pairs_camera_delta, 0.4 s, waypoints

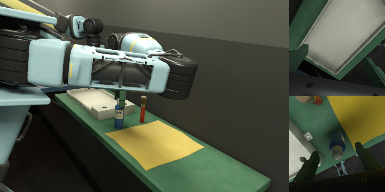R -93 16 854, -6 95 32, 32 32 -89, 72. L -247 -124 1113, -7 95 31, -46 25 -85, 110. Base. Camera 401, 7 -95 -32

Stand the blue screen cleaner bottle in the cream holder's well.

R: position x=-3 y=+40 z=+13 rotation rx=+0.1 ry=+0.0 rz=+0.0 | L: position x=+0 y=+0 z=+0
